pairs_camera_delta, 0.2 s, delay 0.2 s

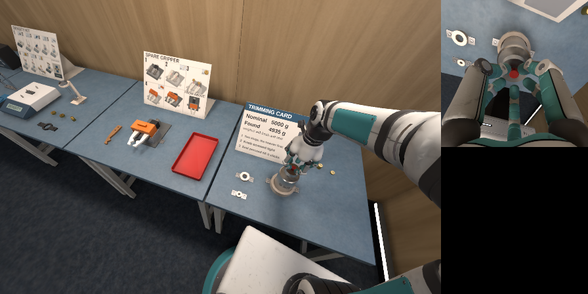R 281 66 659, 0 60 80, 55 67 -50, 30, tips 0 -23 147, 21 -7 146, 13 19 146, -14 18 146, -22 -7 146. Base. Camera 750, 0 -60 -80

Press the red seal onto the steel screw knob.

position x=+0 y=+1 z=+0 grip=-16 thumb thumb_x=+0 thumb_y=+6 thumb_z=+0 index index_x=-8 index_y=+3 index_z=+0 middle middle_x=-5 middle_y=-7 middle_z=+0 ring ring_x=+5 ring_y=-7 ring_z=+0 little little_x=+9 little_y=+3 little_z=+0 | base forward=+0 left=+0 turn_left=+0.0
